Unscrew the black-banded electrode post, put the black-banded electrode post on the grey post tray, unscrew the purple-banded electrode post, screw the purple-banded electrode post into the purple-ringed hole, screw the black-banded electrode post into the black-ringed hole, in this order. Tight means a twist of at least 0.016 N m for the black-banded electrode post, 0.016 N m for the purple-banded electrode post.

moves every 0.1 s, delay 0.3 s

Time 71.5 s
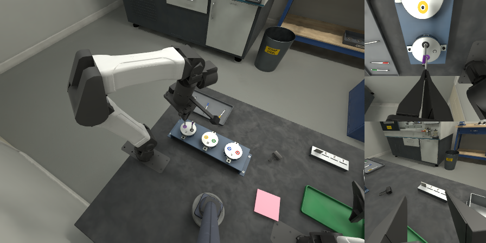C556 R637628284495528596599491508075 L503634340482596520424499434014

L499500500500504501500
L500500501500524501500
L501500502500546501500
L502500502501559501500
L502500502500563501500
L503500501500563501500
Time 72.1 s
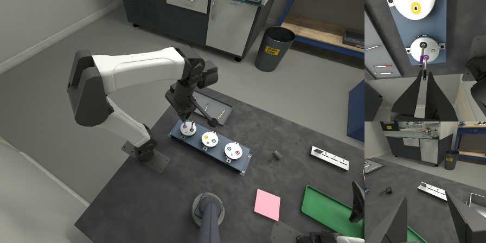C556 R637628284495528596599491508075 L503634340490596526405499468014

L503500501499562500500
L503500501500562500500
L503500501500563501500
L503500500500563501500
L503500499499564501500
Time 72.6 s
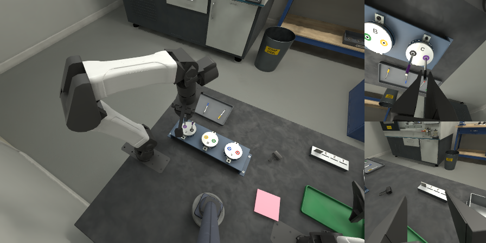C556 R637628284495528596599491508075 L504634341515596522423497564014

L502500499499563501500
L502499498499563501500
L502499497499563501500
L501500497499564501500
L500500497499564501500
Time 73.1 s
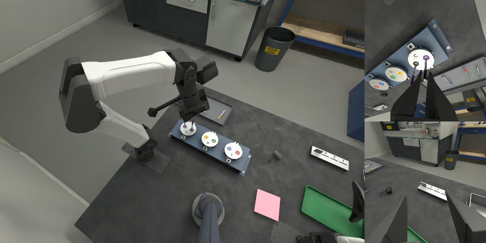C556 R637628284495528596599491508075 L505634341525597499517497599014

L499500497499565501500
L499500497499563501500
L499500498499560501496
L499500498499541500500
L499500499500519500497
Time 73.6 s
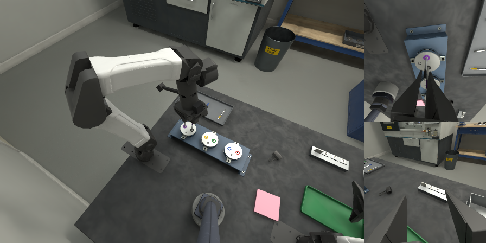C556 R637628284495528596599491508075 L505634340509597478594499535014

L500500500500505500500
L500500501500501500497
hold
L500500501500496500500
L501500501501477499504
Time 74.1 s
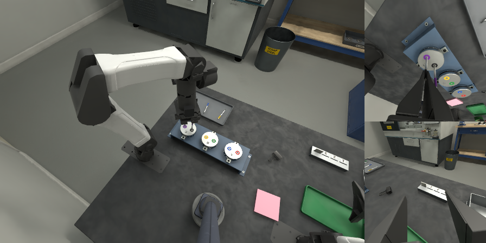C556 R637628284495528596599491508075 L504634339503597475600499510004

L502500501501454499500
L502500502501440499500
L501500503500437499500
L501500502500437499500
L501500501500437499500
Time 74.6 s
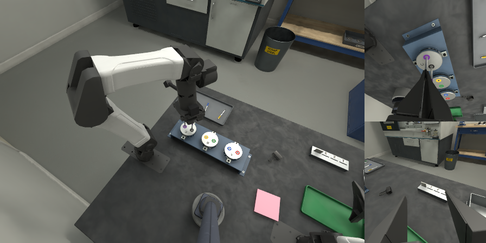C556 R637628284495528596599491508075 L505634339515597481583498555004

L500500502500436499500
L499500502500436499500
L499500501500437499500
L499500501500437498500
L498500501501436499500
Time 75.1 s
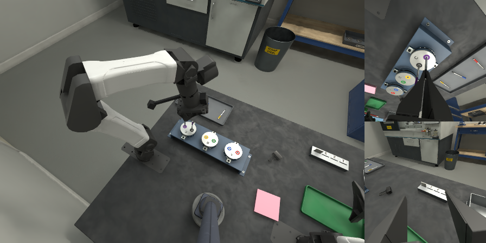C556 R637628284495528596599491508075 L505634341525597507485497599004

L497500500500436499500
L497500500500436499500
L497500499500436499500
L497500499501436499500
L497500498501436499500
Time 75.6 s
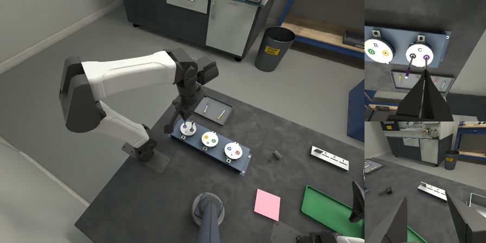C556 R637628284495528596599491508075 L504634341510596525411497546004

L497500498501436499500
L497500498500440499500
L498500498500460499500
L499500499500482500500
hold
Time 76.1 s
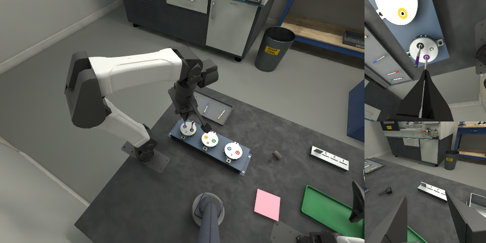C556 R637628284495528596599491508075 L503634340484596522419500441004

hold
L499500500500499500510
hold
hold
L499500499500500501500
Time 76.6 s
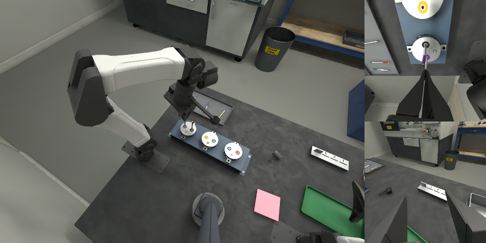C556 R637628284495528596599491508075 L503634340482596521424500435014

L499500499500504501500
L500500501500523501500
L501500503500545501500
L502500503500559501500
L502500503500562501500
L503500502500563501500
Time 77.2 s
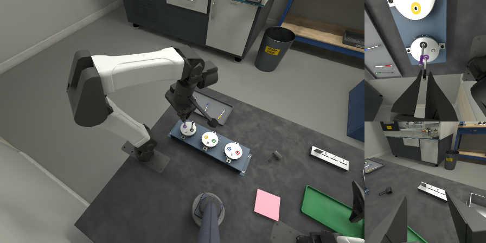C556 R637628284495528596599491508075 L503634340488596525409499458014

L503500502500563501500
L503501501499563501500
L503500500499564501500
L503500499499563501500
L503500499499563501500
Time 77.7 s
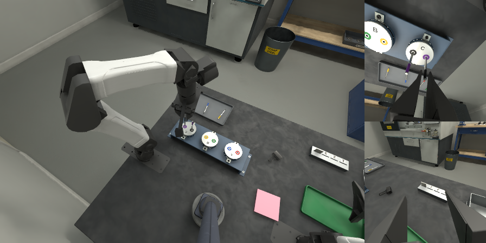C556 R637628284495528596599491508075 L504634341513596524417497556014

L503500498499564501500
L502500498499564500500
L501500497499563500500
L501500497499563500500
L500499497499563501500
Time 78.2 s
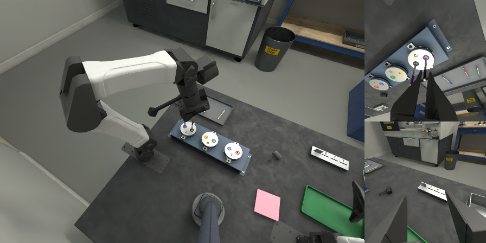C556 R637628284495528596599491508075 L505634341525597501507497600014

L500499497499564501500
L499500497500563501500
L498500497500559501496
L498500498499540500500
L500500499499519500497
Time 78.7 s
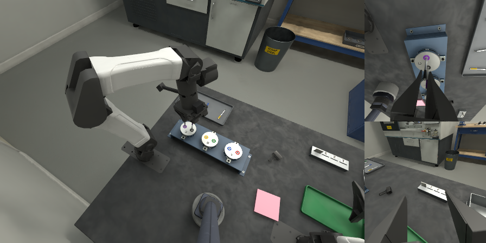C556 R637628284495528596599491508075 L505634340509597478594499534014

hold
L500500500500501500497
hold
L500500500500496500500
L501500501501477500500
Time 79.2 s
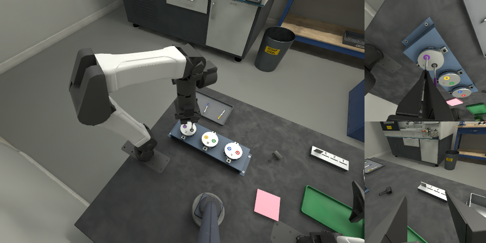C556 R637628284495528596599491508075 L504634339503597475600499510004

L502500501501454499500
L501500502501440499504
L501499503500437499500
L501499502500437499500
L501499501500436499500
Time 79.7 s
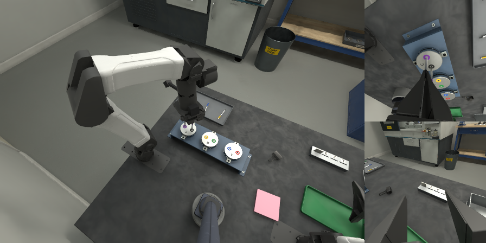C556 R637628284495528596599491508075 L505634339515597481584498555004

L500499502501437499500
L499500502500436498500
L499500501500436498500
L499500501500436498500
L498500501500436499500
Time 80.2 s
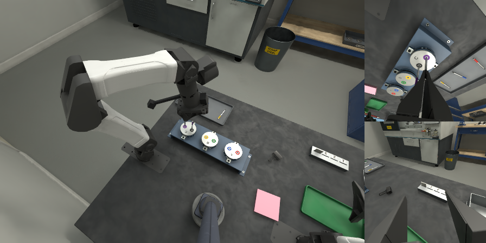C556 R637628284495528596599491508075 L505634341525597504495497600004

L498500500501437499500
L497500500501437499500
L497500499501436499500
L497500499501436499500
L497500499500437499500
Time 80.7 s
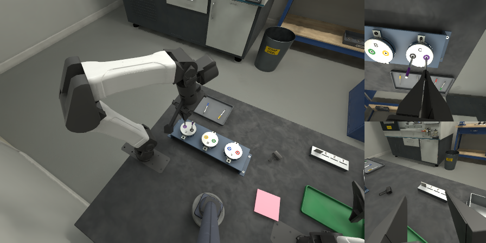C556 R637628284495528596599491508075 L504634341510596525411497546004

L497500498500437499500
L497500497500441499500
L498500498500460500500
hold
hold
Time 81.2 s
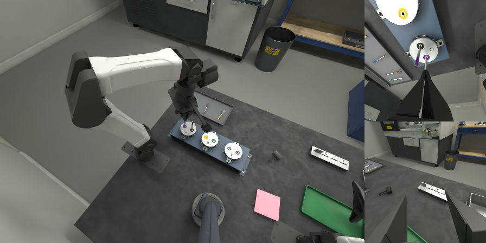C556 R637628284495528596599491508075 L503634340484596522419500441004

hold
L499499500500499500510
hold
hold
hold
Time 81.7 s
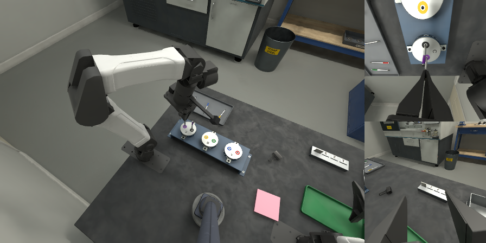C556 R637628284495528596599491508075 L503634340482596521424500435008

L500500500500513501500
L500500501500535501500
L501500503500553501500
L502500503500561501500
L502500502500563501500
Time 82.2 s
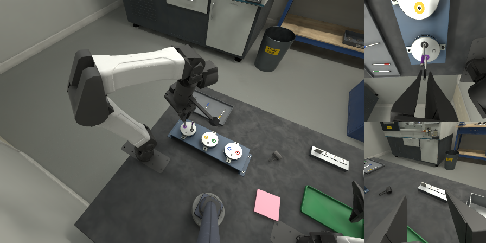C556 R637628284495528596599491508075 L503634340487596525409499457014

L502500502500564501500
L503500501500564501500
L504500501499563501500
L504500500499563501500
L503500499499564501500
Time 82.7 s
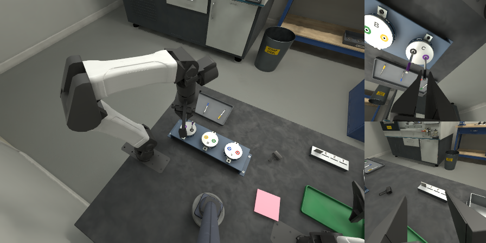C556 R637628284495528596599491508075 L503634341510596525412497547014

L503500498499564500500
L503500498499563500500
L502500497499563501500
L501500497499564501500
L500500497499564501500
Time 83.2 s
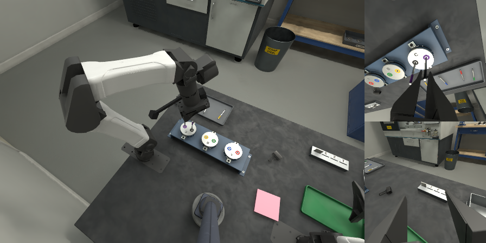C556 R637628284495528596599491508075 L505634341525597501507497600014

L500500497499564500500
L499500497499564500500
L498500497499564501500
L498500498500551501496
L499500499500528500500
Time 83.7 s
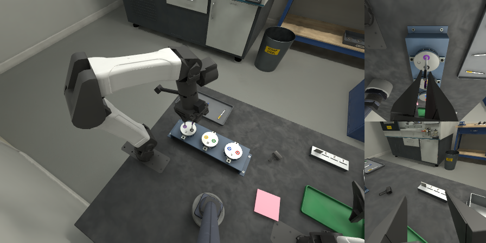C556 R637628284495528596599491508075 L505634340514597480585498553014

L500499500500510500497
L500499500500502500497
hold
L500500501500501500497
hold
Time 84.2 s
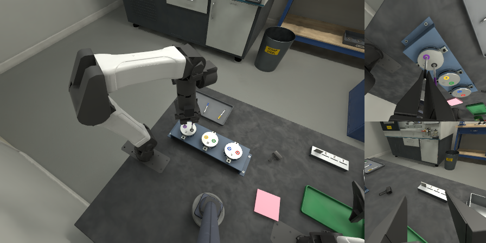C556 R637628284495528596599491508075 L504634339503597476599499510005

hold
L501500501501487500504
L502500501501465500500
L502500502501446499500
L501500503501438499500
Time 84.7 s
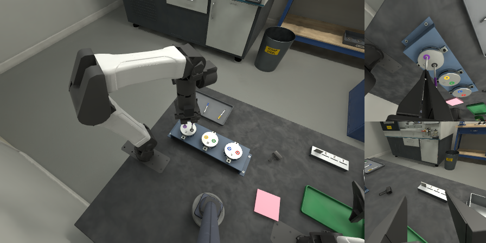C556 R637628284495528596599491508075 L504634339505597476599499514004

L501500503501437499500
L501500503500437499500
L500500502500437499500
L500500502501436499500
L499500502501436498500
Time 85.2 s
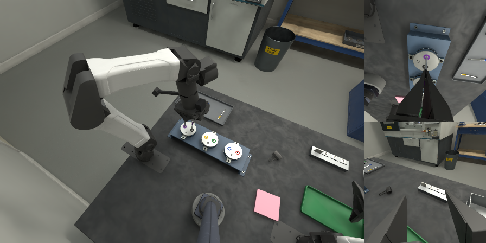C556 R637628284495528596599491508075 L505634340523597491546498589004

L499500502501435498500
L498500501500437498500
L498500501500437499500
L497500500500437499500
L497500500500436499500
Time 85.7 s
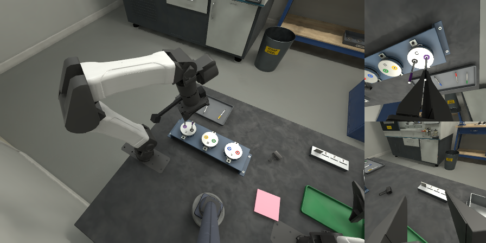C556 R637628284495528596599491508075 L504634341521596517446497584004

L497500499501436499500
L497500498501436499500
L497500498501436499500
L497500498500437499500
L497500498500449499500
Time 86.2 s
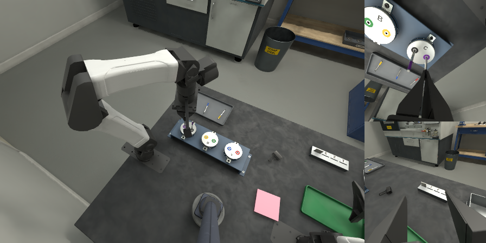C556 R637628284495528596599491508075 L503634341497596528400499495004

L498499499500471500500
hold
hold
L499500500500499500510
hold
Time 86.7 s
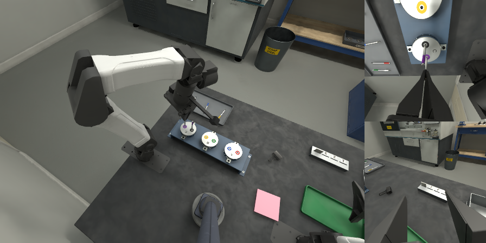C556 R637628284495528596599491508075 L503634340482596521424500435004

hold
hold
L500500499500503501500
L500500500500523501500
L500500502500545501500
L501500503500560501500
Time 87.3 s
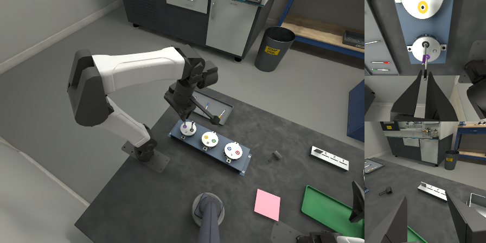C556 R637628284495528596599491508075 L503634340482596521424500435014

L503500502500563501500
L503500502499562501500
L503500502499563501500
L503500501500563501500
L504500500500564500500
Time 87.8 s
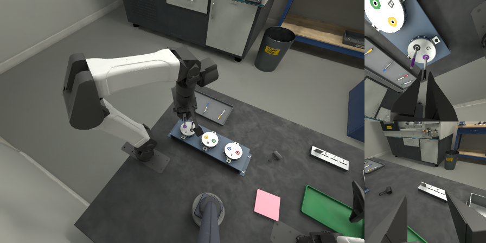C556 R637628284495528596599491508075 L503634341500596528400498508014

L503500500499563500500
L503500499499564501500
L502500498500563501500
L502500498500563501500
L502500498499564501500
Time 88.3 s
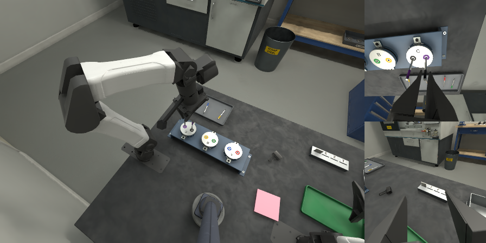C556 R637628284495528596599491508075 L504634341522597513457497590014

L501499497499563501500
L500499496499564501500
L499500496499564501500
L499500497499564501500
L499500497499560501496
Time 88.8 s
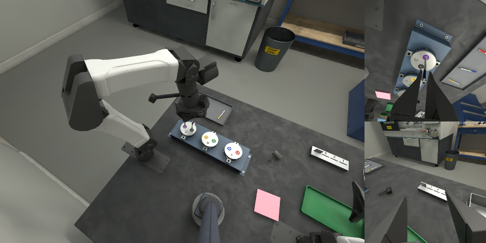C556 R637628284495528596599491508075 L505634340521597489556498583014

L499500498499540500500
L499500499499518500497
L500500500500505500500
L500500501500501500497
hold
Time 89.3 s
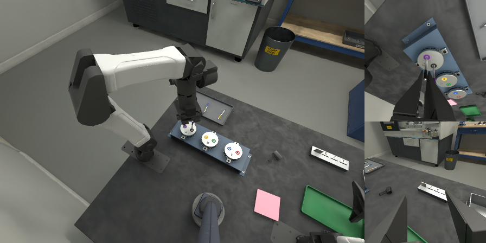C556 R637628284495528596599491508075 L504634339504597476599499511005

L501500501501497500500
L502500501501477500504
L502500502501454499500
L502500502501440499500
L501500503501436499500
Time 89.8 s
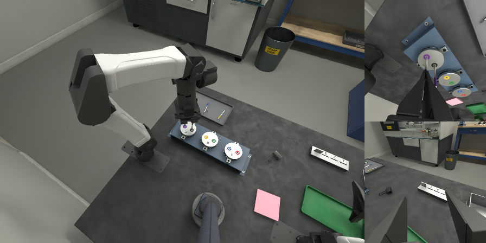C556 R637628284495528596599491508075 L504634339504597476599499513004

L501500502500437499500
L500500502500437499500
L500500502500437499500
L499500502500437499500
L499500501501436499500
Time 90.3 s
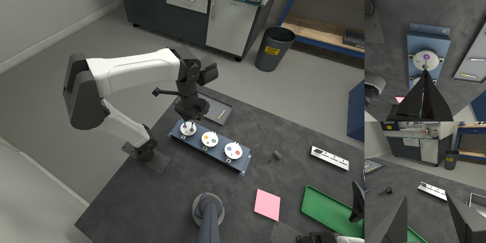C556 R637628284495528596599491508075 L505634340524597493536497593004

L499500501501436498500
L498500501500437498500
L497500500500437499500
L498500499500437499500
L497500499500437499500
